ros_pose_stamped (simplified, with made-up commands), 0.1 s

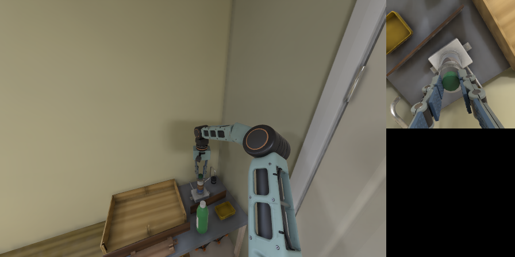R 613 -20 187, 1 0 -100, 14 99 1, 27. Base. Camera 12 121 740, 91 -14 -38, -15 -99 0
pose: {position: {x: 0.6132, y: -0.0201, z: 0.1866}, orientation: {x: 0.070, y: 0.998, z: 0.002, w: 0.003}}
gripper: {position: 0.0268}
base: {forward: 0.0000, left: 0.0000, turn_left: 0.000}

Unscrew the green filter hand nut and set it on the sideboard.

pose: {position: {x: 0.6121, y: -0.0209, z: 0.1856}, orientation: {x: 0.068, y: 0.998, z: 0.002, w: 0.003}}
gripper: {position: 0.0179}
base: {forward: -0.0001, left: 0.0000, turn_left: 0.000}
